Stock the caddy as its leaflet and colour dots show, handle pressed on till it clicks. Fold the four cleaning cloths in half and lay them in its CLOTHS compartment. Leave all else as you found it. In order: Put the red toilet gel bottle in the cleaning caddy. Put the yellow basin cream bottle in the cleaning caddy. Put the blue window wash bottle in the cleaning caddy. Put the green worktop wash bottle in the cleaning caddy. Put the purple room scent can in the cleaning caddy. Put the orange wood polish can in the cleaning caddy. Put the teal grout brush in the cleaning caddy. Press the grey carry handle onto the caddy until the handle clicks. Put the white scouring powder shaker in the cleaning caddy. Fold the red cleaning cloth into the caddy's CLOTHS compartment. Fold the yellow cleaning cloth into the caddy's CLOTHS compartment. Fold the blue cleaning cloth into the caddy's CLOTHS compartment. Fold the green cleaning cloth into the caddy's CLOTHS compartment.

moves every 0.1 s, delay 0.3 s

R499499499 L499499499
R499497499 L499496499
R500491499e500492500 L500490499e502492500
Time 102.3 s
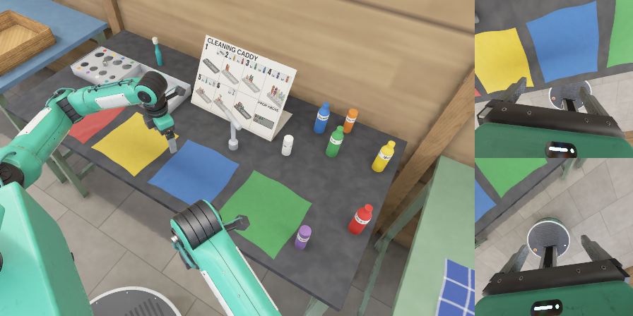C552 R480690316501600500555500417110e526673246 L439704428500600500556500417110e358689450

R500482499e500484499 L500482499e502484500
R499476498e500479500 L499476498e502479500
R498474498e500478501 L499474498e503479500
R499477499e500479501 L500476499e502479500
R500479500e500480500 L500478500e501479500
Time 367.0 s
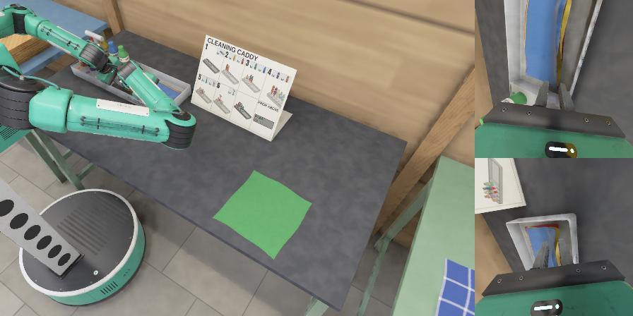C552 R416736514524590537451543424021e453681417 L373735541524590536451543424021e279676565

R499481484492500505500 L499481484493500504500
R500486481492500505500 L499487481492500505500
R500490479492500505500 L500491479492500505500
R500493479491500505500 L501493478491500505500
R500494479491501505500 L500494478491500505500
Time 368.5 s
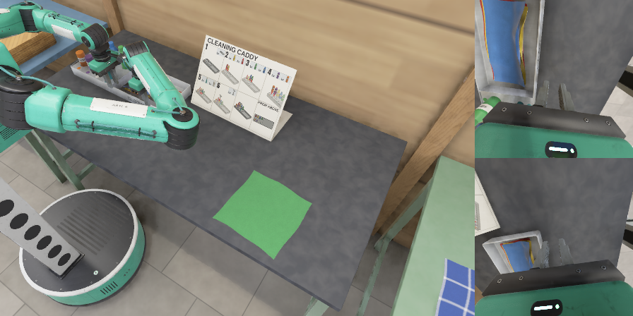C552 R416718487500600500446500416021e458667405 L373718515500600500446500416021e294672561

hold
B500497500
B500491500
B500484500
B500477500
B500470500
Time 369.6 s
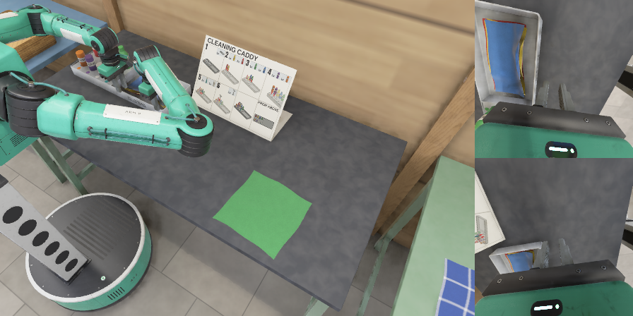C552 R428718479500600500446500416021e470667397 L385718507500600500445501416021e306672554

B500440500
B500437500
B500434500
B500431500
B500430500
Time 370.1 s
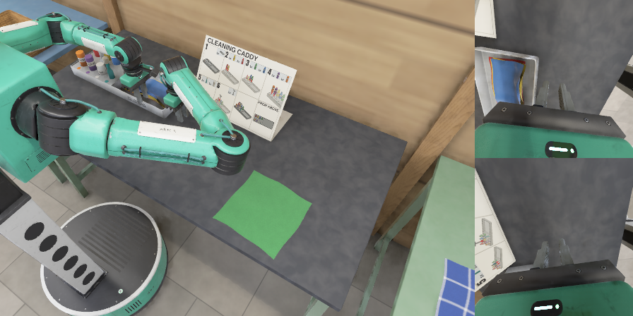C552 R453718464500600500446500416021e495667382 L410718491500600500445501416021e330672538

B500429500
B500429500
B500429500
B500430500
B500432500
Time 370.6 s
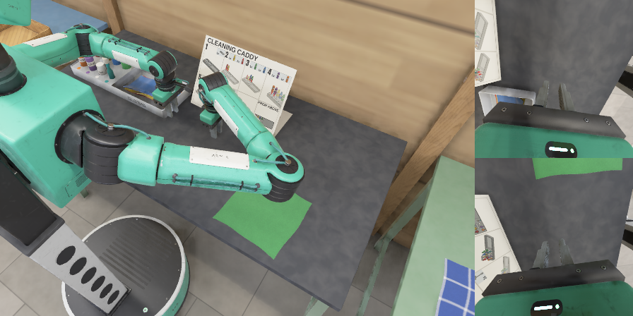C552 R485718443500600500446500416021e527667361 L442718471500600501445501416021e362672518

B500434500
B500437500
B500440500
B500444500
B501449500
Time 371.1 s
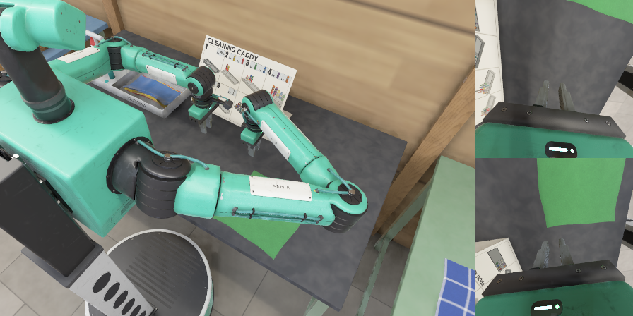C552 R517718423500600500446500416021e559667341 L474718450500600501445501416021e394672497

B500454500
B500459500
B500465500
B500472500
B500478500
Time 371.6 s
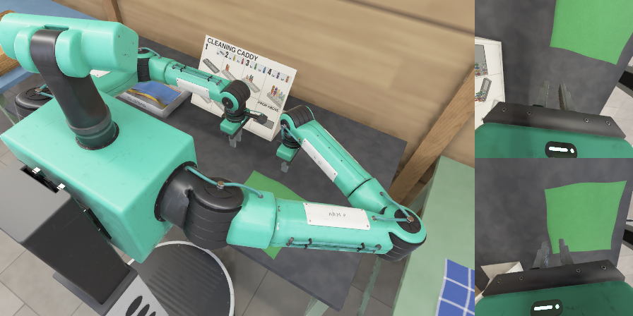C552 R542718407500600500446500416021e584667325 L500718434500600501446500416021e419672481

B500484500
B500491500
hold
hold
R497501496500500500531 L497502496500500500531
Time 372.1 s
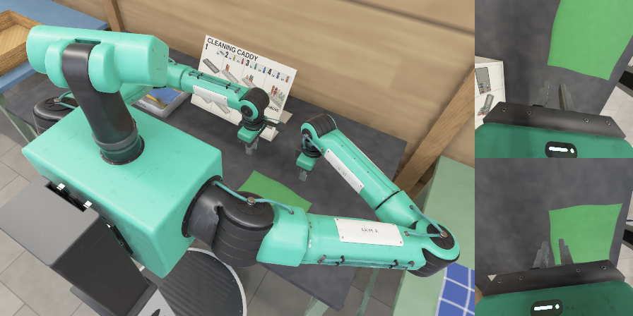C552 R555718399500600500446500416021e597667318 L512718427500600501446501416021e432672474

R497505490500501500500 L497505491500501500500
R495509483500502500500 L497509485500502500500
R492512477500502500500 L495513480500502500500
R490515473500502500500 L492516476500502500500
R489517471500503500500 L491518473500503499500
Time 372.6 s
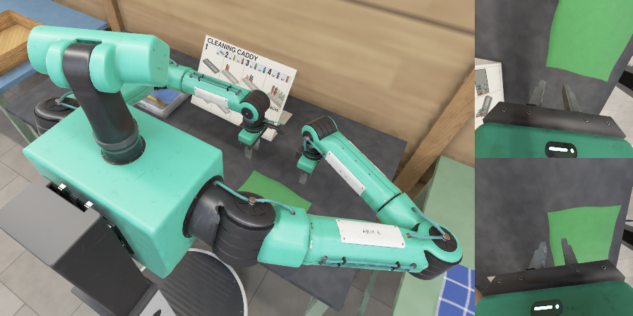C552 R554719397500600500446500416042e597667315 L512719425500600500445500416046e433673473

R489518470500503500500 L491520474500503499500
R489520471500503500500 L492521475499502500500
R490523474 L493524478499502500500
R491526478500502500500 L493526482500502500500
R492527484 L493526486
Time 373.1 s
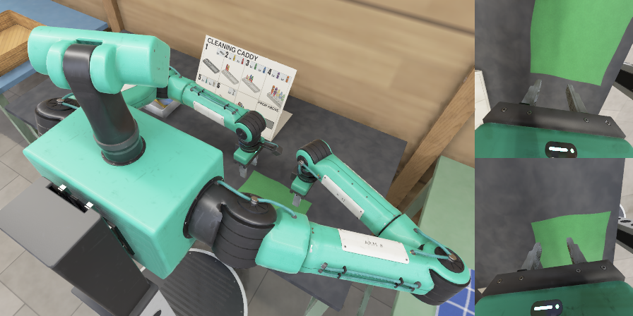C552 R550728383500600500442500419052e596668303 L508729412501600501441501419052e435680469

R493525489 L494524491
R495519493 L496518494
R497512496 L497511497
R498505499 L498505498
R498501499
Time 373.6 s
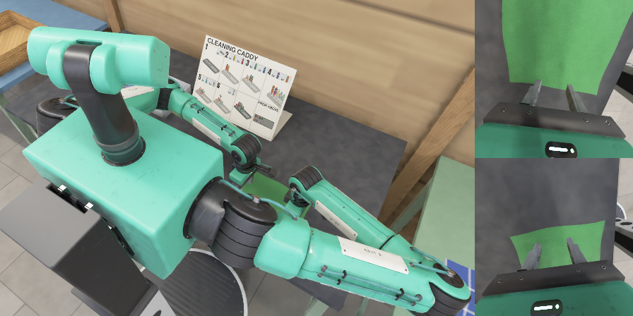C552 R545743372500600500439500421052e594671296 L505743403500600500439500420052e436688465

hold
hold
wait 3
L500500500
hold
hold
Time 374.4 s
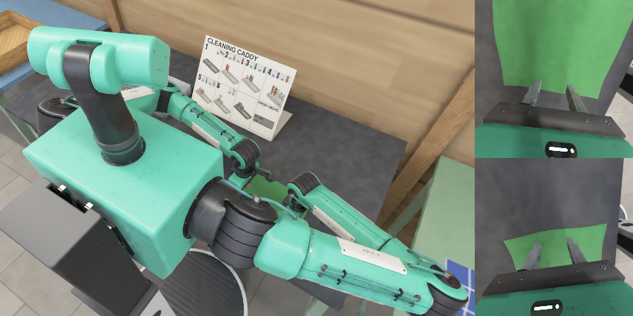C552 R545746371500600500439500421052e593672295 L504746402500600500439500420052e435690464

hold
R499501500 L498501500
R499504501 L498504500
R498509501 L497509501
R498513501500500499500 L497512501
R498514501 L497513501
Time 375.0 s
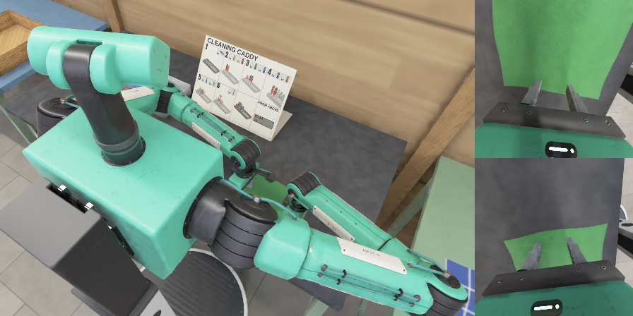C552 R545747371500600500439500421052e593672295 L505747403500600500439500420052e435690464

R497513501 L496513501
R497510501 L497510501
R498505501e501500505 L498506501
R499502500e501499504
L498502500
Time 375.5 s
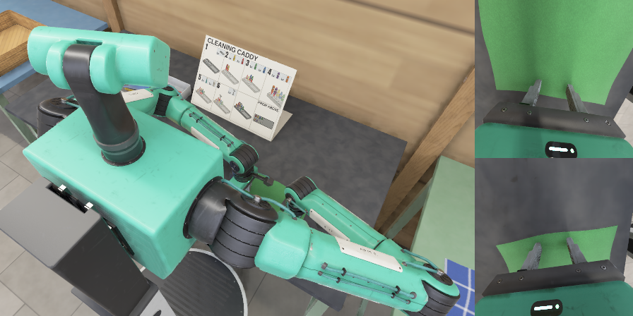C552 R544754372500600500439500421052e593676297 L504754403500600500439500420052e433693463

hold
hold
R499501500500500500497 L498502500500500500497
hold
R499502500500500500497 L498502501500500500497
hold
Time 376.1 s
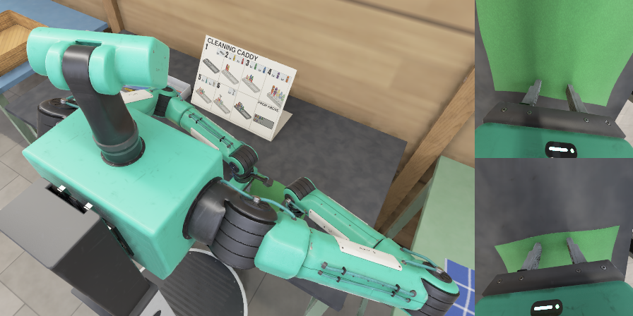C552 R544755372501600500439501421052e593676298 L504754403500600500439500420052e433694463

R499501500500500500497 L498502501500500500497
hold
R499501500500500500497 L498502500500500501497
hold
R499501500500500500497 L498502500500500500497
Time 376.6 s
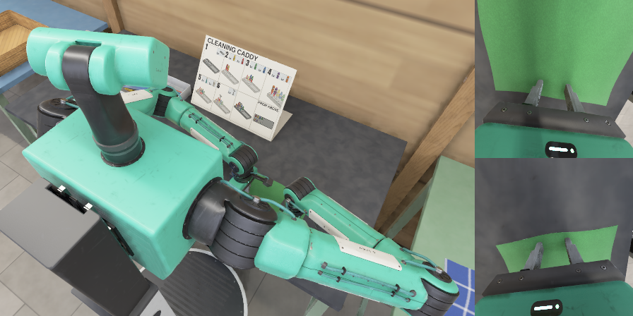C552 R544755373501600500439501421045e593676298 L503754403501600500439500420045e433694463

hold
R499501500500500500497 L498502500500500500497
hold
R499501499500500501497 L498502500500500500497
hold
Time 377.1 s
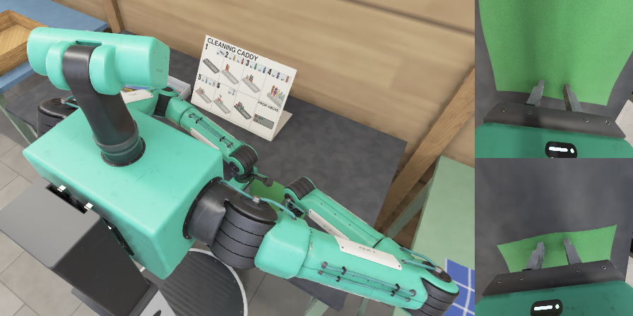C552 R544755373501600500439501421040e593676299 L504754403500600500439500420040e433694463

R499502499500500500497 L498502500499500500497
hold
R499501499499500500497 L498502500500500500497
hold
R499502499500500500497 L498502500500500501497
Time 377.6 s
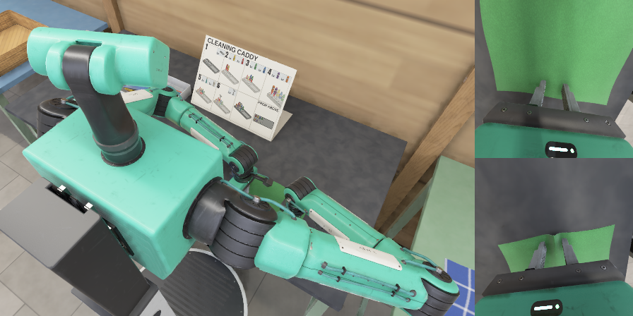C552 R544755373501600500439501421033e593676298 L503754403500600500439500421033e433694463

hold
R499501499500500500497 L498502499500500500497
hold
R499502499500500500497 L498502499500500500497
hold
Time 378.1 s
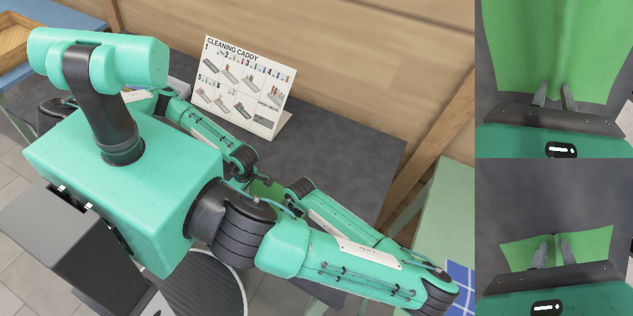C552 R544755373501600500439501421028e593676298 L504754404500600500439500421029e433694463

R499501499500500500497 L499502500499500500497
Le500497501
R499502499500500500497 L498502500500500500497
hold
R499501499499500500497 L498502499500500500497
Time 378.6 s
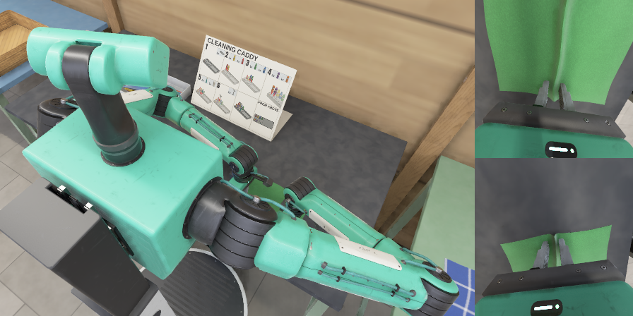C552 R544755373501600500439501421021e593676298 L503754403500600500439500421021e433694463

hold
R500502500500500500497 L498502500500500500497
hold
R499501499500500500497 L499502500500500500497
hold
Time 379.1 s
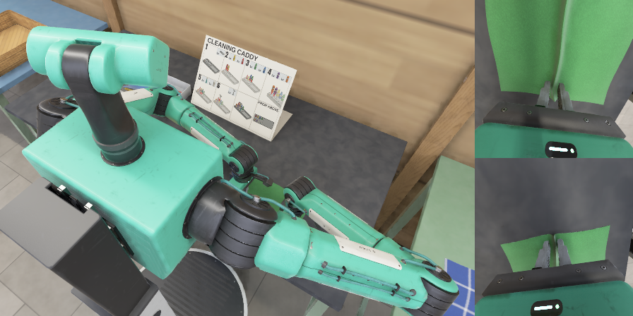C552 R544755373501600500439500421016e593676299 L503754403500600500439500421016e433693463

R499502499500500500497 L499502500499500500497
hold
R499501499500500500497 L498502500500500500497
hold
hold
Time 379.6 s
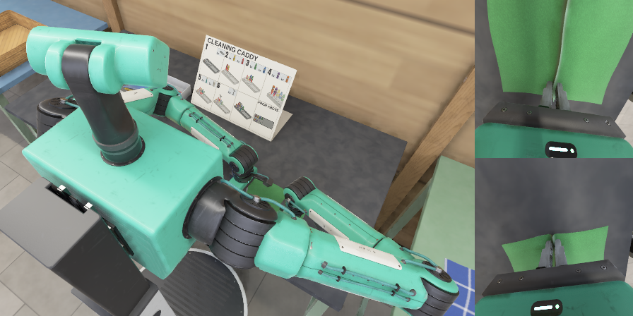C552 R544755373501600500439500421006e593676298 L503754403500600500439500421008e433693463

hold
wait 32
R500501500500500500497 L499502500500500500497
hold
hold
hold
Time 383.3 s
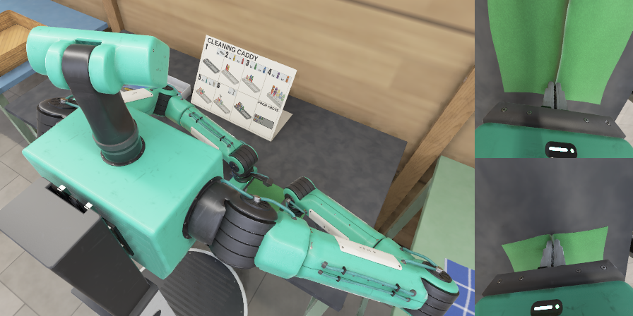C552 R544755373501600500439501421002e593676298 L503754403500600500439500421003e433693463

hold
R500497500 L498498500
R500492500 L498492500
R499483499 L499483500
R498474499 L499475499
R498469500 L499469499
R499467500 L499466500
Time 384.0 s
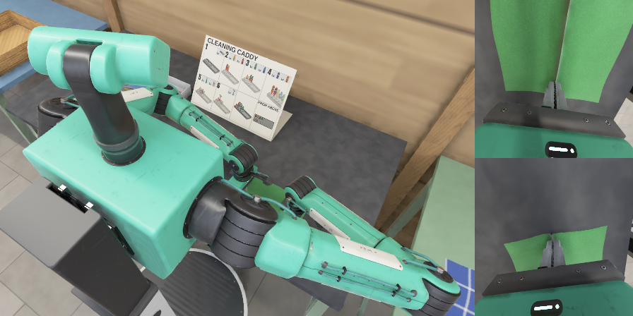C552 R544752373501600500439500421002e593675298 L503752404500600500439500421002e433692464

R499466500 L499467500
R499466500 L499466500
R499466500 L499466500
R499466500 L499466501
R498466503 L498467502
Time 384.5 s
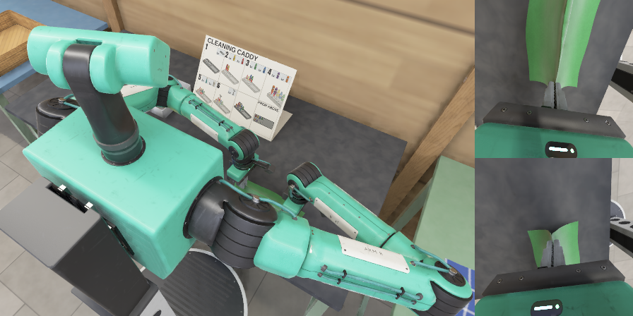C552 R544735373501600500439501421002e594669297 L503735404500600500439500421002e435685466

R497468507499499500500 L496468505500499500500
R495473515499498500500 L494473513500498500500
R493478523500498500500 L491478520500498501500
R492482528500497500500e503502537 L490482524500497501500
R492485530500497500500 L489485525500497500500e480479515
